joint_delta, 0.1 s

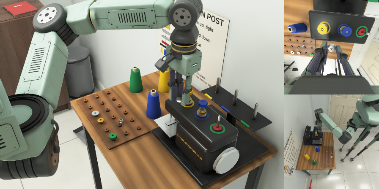R joints -63 111 72 110 64 99 123, 648 20 211, 0 1 -100, 7 -100 -1, 25. Torso joints 580. Base. Camera 220 -506 715, 40 70 -59, 85 -52 -3

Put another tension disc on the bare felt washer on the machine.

R578522516451491493485494 T499 B500500500
